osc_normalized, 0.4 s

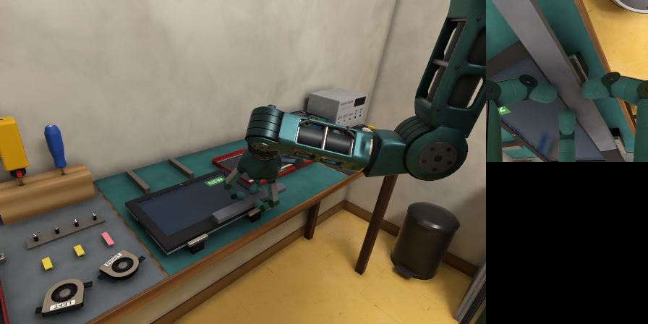R 376 109 877, 22 0 -98, -49 86 -11, 29, tips 0 -21 135, 23 13 137, -18 11 135. Base. Camera -26 534 1269, 64 -63 -45, -68 -73 6

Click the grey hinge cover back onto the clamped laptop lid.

[-0.027, 0.415, -0.042, 0.007, 0.088, 0.007, 0.80, 0.000, 0.000, 0.000, 0.000, 0.000, -0.006, 0.006, 0.000, -0.004, 0.000, 0.000, 0.000]
